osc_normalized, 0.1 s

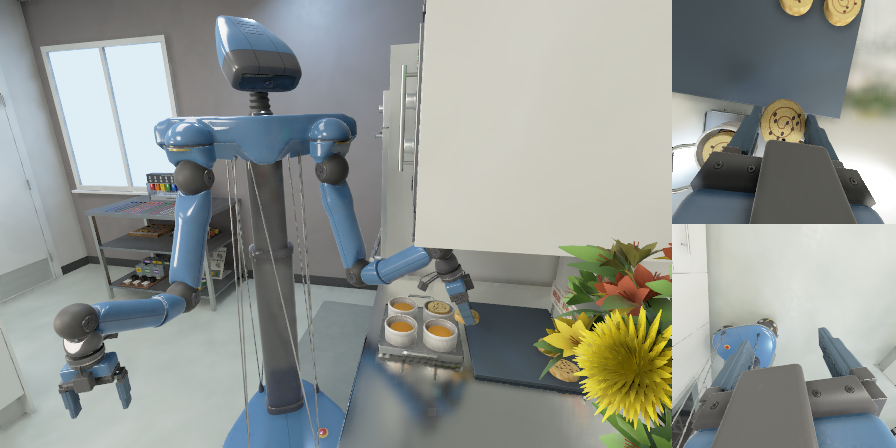R 474 -426 45, 0 0 -100, 0 -100 0, 94. L 450 533 108, 19 37 -91, 89 -46 0, 61. Base. Camera 1199 -26 663, -93 21 -30, 23 97 -2

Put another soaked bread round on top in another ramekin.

[0.000, 0.000, 0.000, 0.000, 0.000, 0.000, -1.00, -0.008, -0.110, -0.010, 0.000, 0.000, 0.000, -0.28, 0.000, 0.000, 0.000]
